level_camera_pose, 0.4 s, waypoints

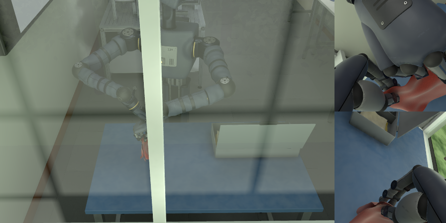R -116 1098 1326, 0 100 0, 97 0 -23, 0, tips 14 36 125, 25 49 125, 7 51 125, -10 43 56, -22 42 51. L -136 1098 1233, 0 100 -1, 97 0 -23, 0, tips 14 -38 126, 25 -52 126, 7 -52 126, -10 -43 56, -22 -42 51. Base. Camera 1272, -1 60 80, 100 2 0
R471775581500600500597500477000t500500500i500500500m500500500r500500500l500500500 L466775558500600499597500477000t500500500i500500500m500500500r500500500l500500500 B500500500

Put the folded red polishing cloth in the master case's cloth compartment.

R479768603500600500579500438000t504532486i495488494m498486493l501499500 L464768584500600500579500438000t505466485i495517493m498515492r499500501l501500501
